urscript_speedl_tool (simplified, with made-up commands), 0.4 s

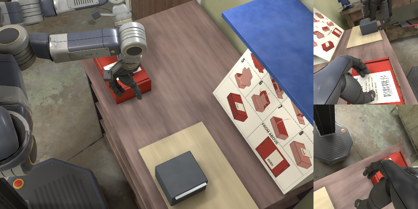R -83 945 645, 35 91 -23, -77 42 49, 60, tips 15 10 125, 24 84 126, 6 84 125, -10 40 66, -22 39 60. L -111 1031 826, -21 94 -28, -67 7 74, 40, tips 16 -19 124, 24 -74 125, 7 -75 126, -9 -40 66, -21 -39 60. Base. Camera 1878, 0 84 54, 100 0 0

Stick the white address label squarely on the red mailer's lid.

right: speedl(in_tool([0.002, 0.002, -0.003, -0.01, 0.00, 0.01]), a=5)
right: rq_move(97)
right: set_thumb([0.000, 0.000, 0.000])
right: set_index([0.000, 0.000, 0.000])
right: set_middle([0.000, 0.000, 0.000])
right: set_ring([0.000, 0.000, 0.000])
right: set_little([0.000, 0.000, 0.000])
left: speedl(in_tool([0.044, 0.022, 0.058, 0.00, 0.00, 0.00]), a=5)
left: rq_move(149)
left: set_thumb([0.000, 0.000, 0.000])
left: set_index([0.000, 0.000, 0.000])
left: set_middle([0.000, 0.000, 0.000])
left: set_ring([0.000, 0.000, 0.000])
left: set_little([0.000, 0.000, 0.000])
set_base([0.000, 0.000, 0.000])
